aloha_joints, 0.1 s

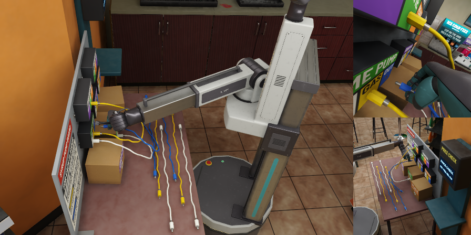R joints -45 85 243 -51 -94 117, 675 392 981, 31 -11 -95, 36 -91 22, 10, tips 15 35 122, 23 61 123, 6 58 123, -8 29 65, -17 31 57. Torso joints 707. Base. Camera 83 1433 2095, 17 -73 -66, -96 -29 6
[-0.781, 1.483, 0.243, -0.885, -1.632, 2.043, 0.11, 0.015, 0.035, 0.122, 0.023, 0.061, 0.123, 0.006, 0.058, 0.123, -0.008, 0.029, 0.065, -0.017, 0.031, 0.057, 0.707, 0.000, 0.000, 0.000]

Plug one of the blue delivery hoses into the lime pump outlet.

[-0.781, 1.476, 0.254, -0.923, -1.607, 2.053, 0.00, 0.017, 0.053, 0.114, 0.022, 0.053, 0.121, 0.006, 0.048, 0.118, -0.009, 0.029, 0.063, -0.016, 0.031, 0.057, 0.707, 0.000, 0.000, 0.000]
